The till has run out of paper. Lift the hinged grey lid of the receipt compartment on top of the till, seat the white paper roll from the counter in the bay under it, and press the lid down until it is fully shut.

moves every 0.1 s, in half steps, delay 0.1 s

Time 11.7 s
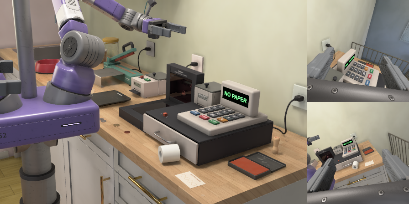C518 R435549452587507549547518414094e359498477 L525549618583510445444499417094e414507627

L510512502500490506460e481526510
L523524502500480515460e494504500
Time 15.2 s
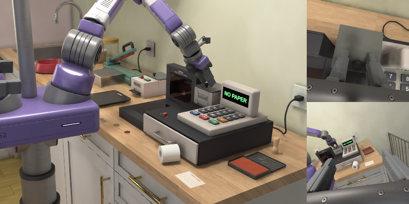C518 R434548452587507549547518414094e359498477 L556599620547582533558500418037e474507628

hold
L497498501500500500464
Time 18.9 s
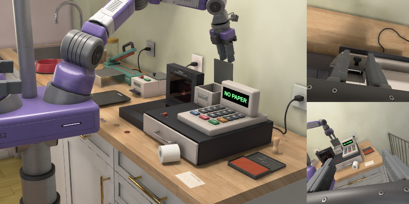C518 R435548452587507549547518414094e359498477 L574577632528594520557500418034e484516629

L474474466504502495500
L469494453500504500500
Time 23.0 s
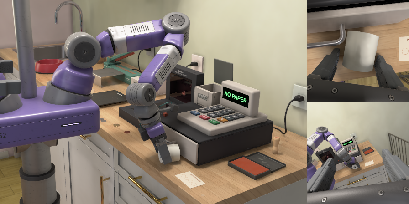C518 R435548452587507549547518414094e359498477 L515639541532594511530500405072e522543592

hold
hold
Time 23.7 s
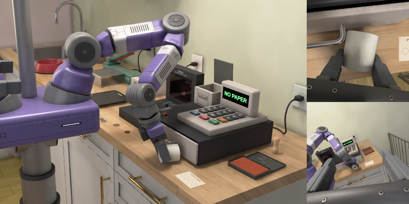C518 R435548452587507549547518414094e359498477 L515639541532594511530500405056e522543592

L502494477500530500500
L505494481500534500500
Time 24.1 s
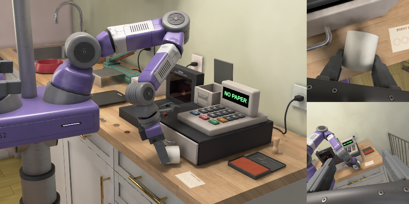C518 R435548452587507549547518414094e359498477 L515638537534594504511501401056e522542591

L509498488498538499500
L509498488500538500500e492478503
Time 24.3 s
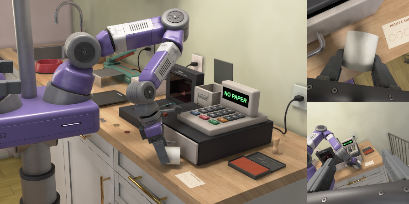C518 R435548452587507549547518414094e359498477 L516638536534594499497500400056e521540593

L509500488500538500500e492476503
L509500488500538500500
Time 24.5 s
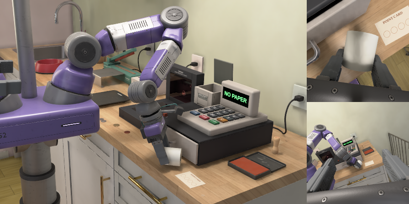C518 R435548452587507549547518414094e359498477 L517638535534594494483500401056e520538593

L510500491500536500500
L510500491500536500500e493494519
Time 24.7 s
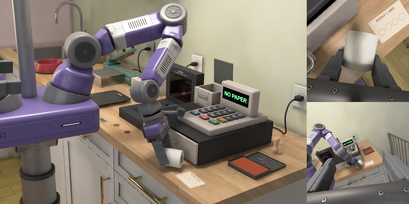C518 R435549452587507549547518414094e359498477 L518638533532594490469500405056e519535594

L507502492500536500500e494504528
L506504496498532499500
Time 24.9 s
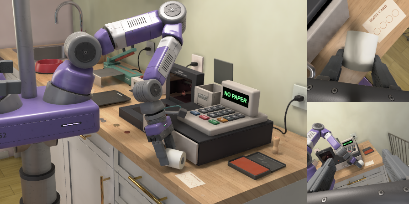C518 R435548452587507549547518414094e359498477 L519638532531594485456500410056e519535596

L506506500498524499500
L504504500500518500512
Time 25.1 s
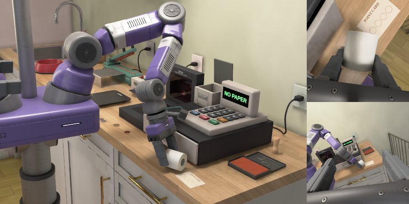C518 R435548452587507549547518414094e359498477 L520638532529594481445500416056e518535598

L503502499
L500500500
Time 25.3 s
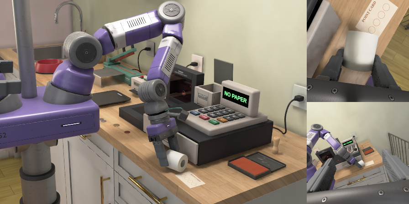C518 R435548452587507549547518414094e359498477 L520639532527594479439500420056e518534599

hold
hold
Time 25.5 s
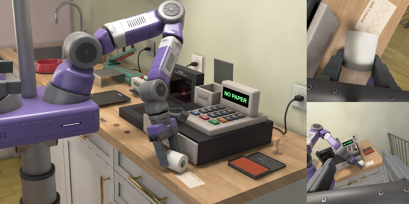C518 R435548452587507549547518414094e359498477 L520639532527594479439500421059e517534599

hold
hold
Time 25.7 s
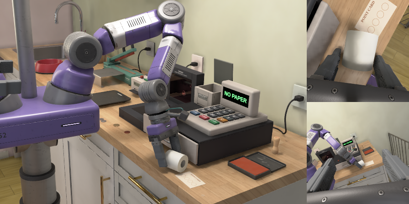C518 R435548452587507549547518414094e359498477 L520639532527594479439500421068e517534599

hold
hold
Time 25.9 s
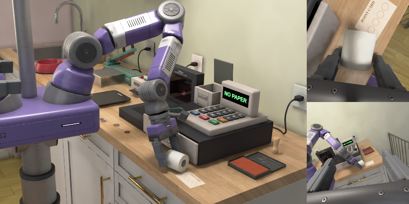C518 R435548452587507549547518414094e359498477 L520639532527594479439500421068e517534599

hold
L504480501502496501500
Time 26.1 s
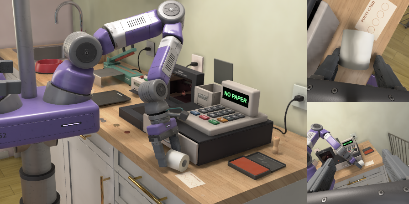C518 R435548452587507549547518414094e359498477 L520639532527594479439500421068e517534599

L509460504502490501500
L510452502501478503500
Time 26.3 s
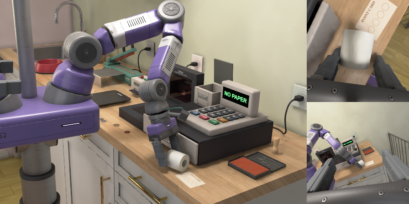C518 R435548452587507549547518414094e359498477 L521638532527594480440500420068e517532599

L510456497501468503500
L510464495502464501500
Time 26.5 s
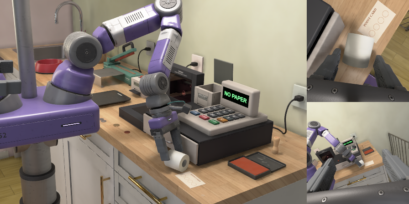C518 R434548452587507549547518414094e359498477 L522632532528594482446500416068e515527598

L510474497501462498500e499484480
L508478497500462496500e502490479
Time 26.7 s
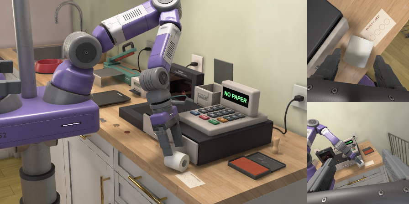C518 R434548452587507549547518414094e359498477 L523628532529595487458500409068e514524596

L506480496500462496500e504496480
L503484497500462496500e506500479
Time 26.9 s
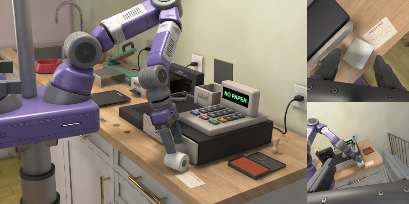C518 R435548452587507549547518414094e359498477 L524626532532594491471501404068e514523594

L505486498500462494500
L505488498500464494500
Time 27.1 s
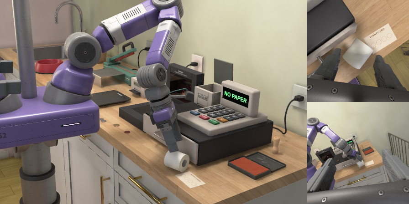C518 R434548452587507549547518414094e359498477 L524624531535594496485501401068e515523592

L503490497500464494510
L503490497500462494500
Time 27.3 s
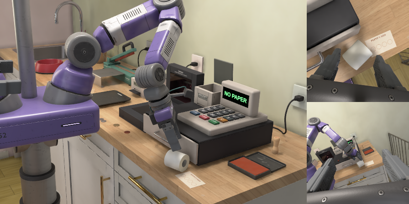C518 R435548452587507549547518414094e359498477 L525623531537593501499501400068e516523589

L503490499502462494500
L503494499503462493500
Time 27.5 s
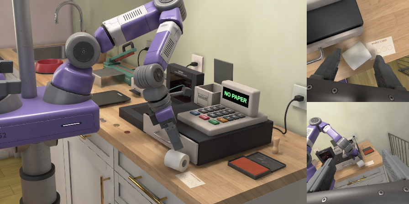C518 R434548452587507549547518414094e359498477 L525621531539592506513501401068e517524586

L503496499503462493500e515524474
L500496500503464493500e517536479
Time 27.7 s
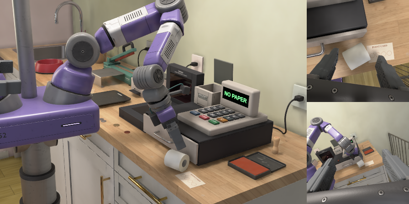C518 R434548452587507549547518414094e359498477 L525621531540591513527502404078e518526583

L500496500503464493500
L500498500505464493500e517544479
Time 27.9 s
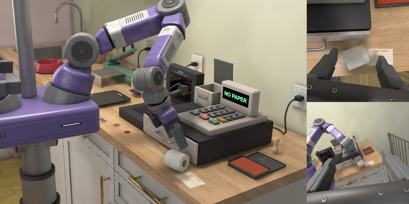C518 R434548452587507549547518414094e359498477 L525620531540589519541502409078e520529581

L500500500505462493500
L500500500505462491500
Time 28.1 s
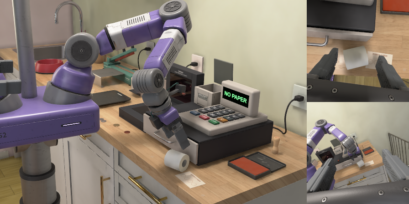C518 R434548452587507549547518414094e359498477 L525620531539588526553502415078e522534579

L500498500505464491500
L498498499505468493500
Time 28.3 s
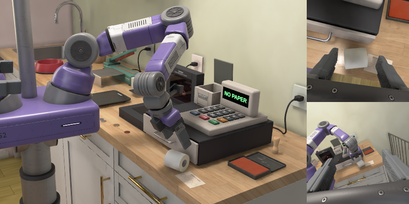C518 R435548452587507549547518414094e359498477 L525620531538586534565502424078e523537575

L497500501502474494500
L500500500501482496500
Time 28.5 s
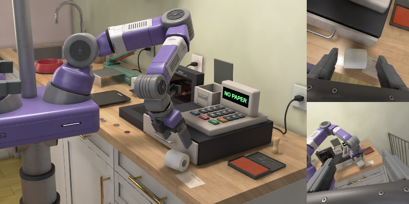C518 R434548452587507549547518414094e359498477 L525620530535585540574501432078e523538572

L500500500501490498500
hold
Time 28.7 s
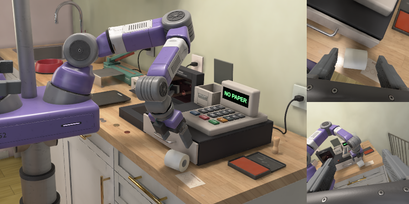C518 R435548452587507549547518414094e359498477 L525620531534584543578500438078e523539571

hold
L498524499500500500500
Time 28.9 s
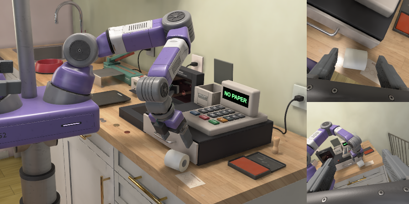C518 R435548452587507549547518414094e359498477 L525620531533584543579500439078e524539571

L496546500
L497558501500498500500
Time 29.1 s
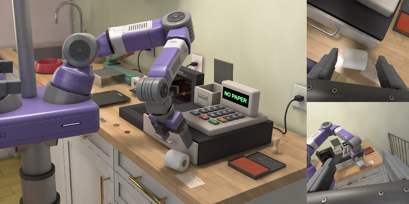C518 R434548452587507549547518414094e359498477 L525621530533584543579500439078e524540570

L500556500e509560499
L498546499e508564507
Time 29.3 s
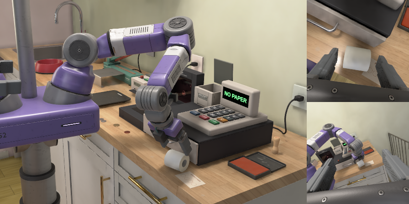C518 R435548452587507549547518414094e359498477 L524628531533584544580500440078e525545569

L499534502
L500518500
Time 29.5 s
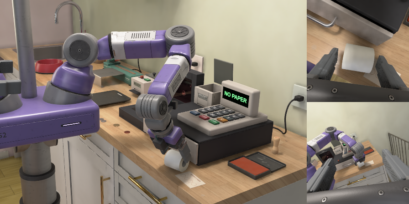C518 R435548452587507549547518414094e359498477 L524633531533584544580500440078e526552570

hold
hold
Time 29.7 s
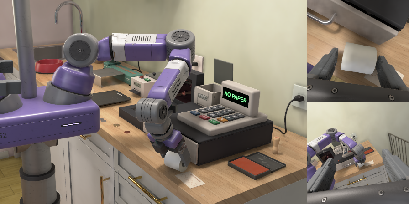C518 R435548452587507549547518414094e359498477 L524635531533584544580500440078e526554570

L499500502500500500476
hold
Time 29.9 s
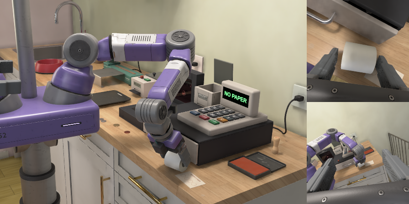C518 R434548452587507549547518414094e359498477 L524635530533584544580500440078e526554570

hold
hold
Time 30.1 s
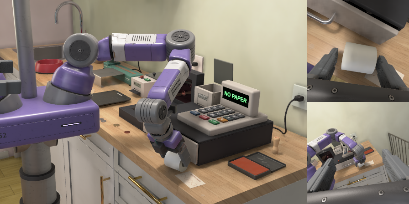C518 R435548452587507549547518414094e359498477 L524635531533584544580500440078e526554570

hold
hold
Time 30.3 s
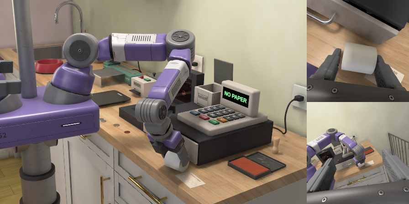C518 R435548452587507549547518414094e359498477 L524635531533584544580500440059e526554570

hold
hold
L500474500
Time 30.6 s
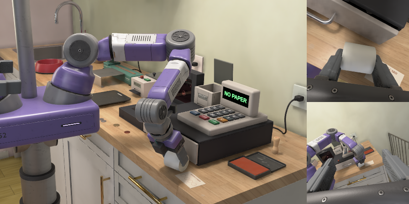C518 R435548452587507549547518414094e359498477 L524635531533584544580500440058e526554570

L500446500
L500422500
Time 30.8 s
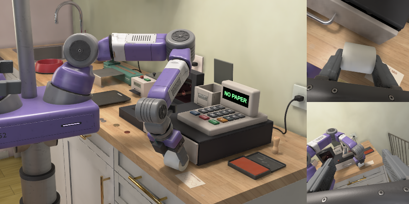C518 R435548452587507549547518414094e359498477 L524633531533584544580500440058e526553570

L501412503
L504414517499502502500
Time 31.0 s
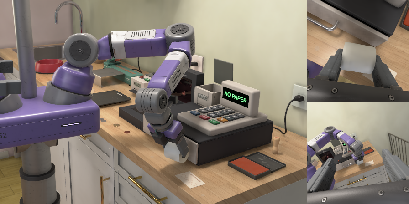C518 R435548452587507549547518414094e359498477 L524625531533584543580500440058e525547572

L508424535499504502500
L512436556499508502500
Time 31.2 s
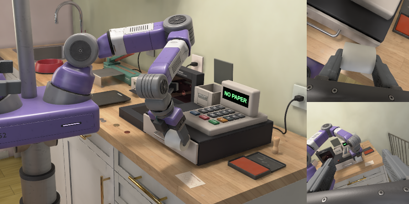C518 R435548452587507549547518414094e359498477 L525616532533584543580500440058e524540575

L516446575499510504500
L519458589499510504500
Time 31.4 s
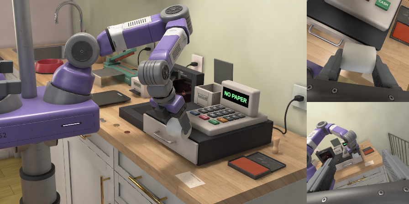C518 R435548452587507549547518414094e359498477 L526609538533585541578500437058e521533582

L523468595497510503500
L522474597497512503500e434458609
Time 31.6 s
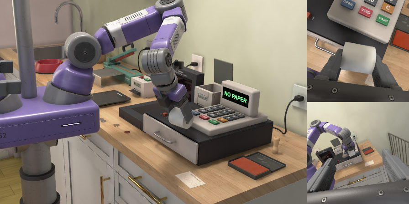C518 R435548452587507549547518414094e359498477 L528604547534586539575501434058e516527594

L522474599497512503500e424468608
L522476599497510503500e417476603
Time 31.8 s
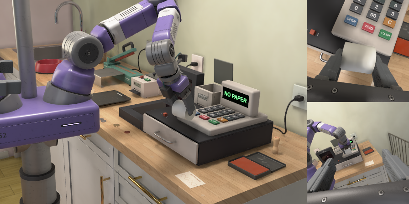C518 R435548452587507549547518414094e359498477 L530601557534587536572500431058e509522606

L523476601499510504500e411488596
L521476600499512504500e409502591
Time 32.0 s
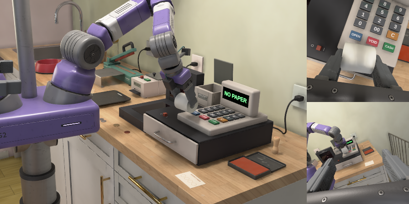C518 R435548452587507549547518414094e359498477 L533598568535588533569500428058e500519617

L522476599497512503500e405510583
L525476600497510503500e410516570
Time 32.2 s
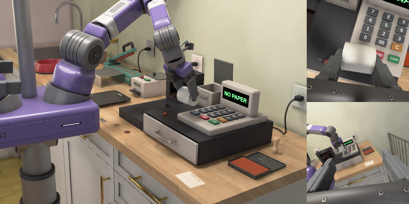C518 R435549452587507549547518414094e359498477 L535596579535589531566501425058e490519627

L528478599499510504500e420522557
L536482596499510504500e436522544
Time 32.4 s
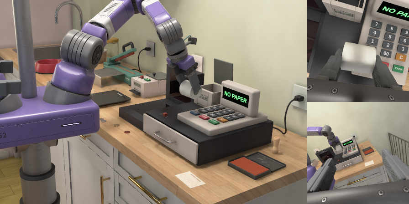C518 R434548452587507549547518414094e359498477 L537593589535589528563500422058e480521635

L545488593499508502500e456522530
L556494586499504502500e479522520
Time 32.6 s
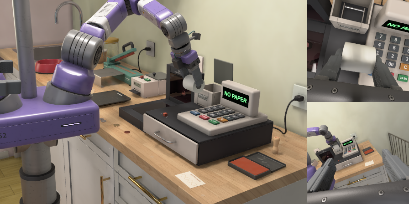C518 R434548452587507549547518414094e359498477 L541591600534590526560500420058e473523640

L566500579500502500500e500524511
L568504567500502500500
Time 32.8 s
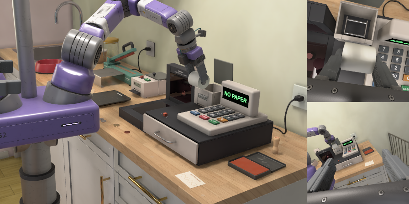C518 R434548452587507549547518414094e359498477 L547590609534591525558500419058e470526642

L564504557
L549504540
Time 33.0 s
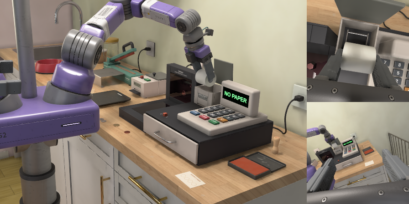C518 R435548452587507549547518414094e359498477 L554591617534591524558500418058e471528643

L529502524
L513502510
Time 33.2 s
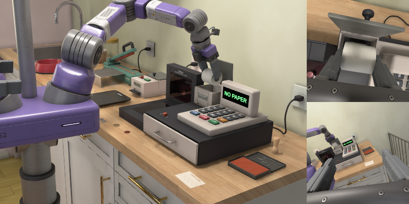C518 R435548452587507549547518414094e359498477 L560591622534591524558500418058e474530642

hold
hold
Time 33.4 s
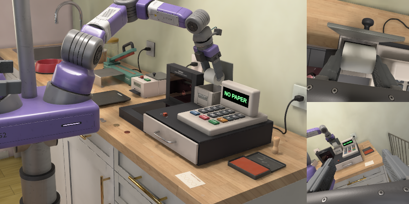C518 R435548452587507549547518414094e359498477 L562591624534591524558500418058e474530642

hold
L500498500
L500502500
L500524500
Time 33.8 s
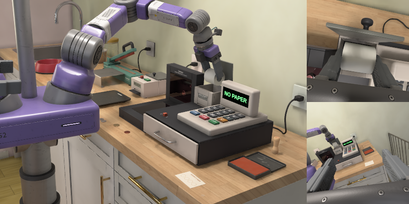C518 R435548452587507549547518414094e359498477 L562591624534591524558500418058e475530642

L502550501
L502566501e509540510
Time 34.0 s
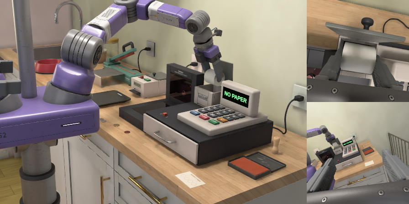C518 R434548452587507549547518414094e359498477 L562593623534591524558500418058e475531642

L500568500
L498558499
